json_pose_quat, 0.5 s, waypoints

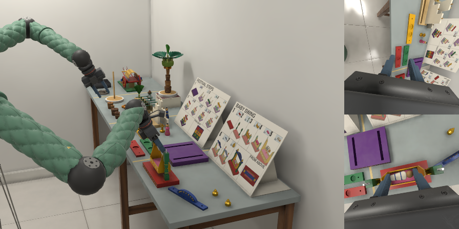R 805 -212 140, 50 -3 -87, -6 -100 0, 58. L 677 242 273, 47 -3 -88, 86 -21 47, 38. Base. Camera 209 -1742 867, 37 87 -33, 92 -39 0
{"right": {"position": [0.805, -0.212, 0.140], "rotation": [0.009, 0.966, -0.028, 0.258], "gripper": 0.058}, "left": {"position": [0.677, 0.242, 0.273], "rotation": [0.166, 0.756, 0.608, 0.178], "gripper": 0.038}, "base": [0.000, 0.000, 0.000]}

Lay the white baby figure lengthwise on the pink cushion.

{"right": {"position": [0.802, -0.209, 0.120], "gripper": 0.053}}
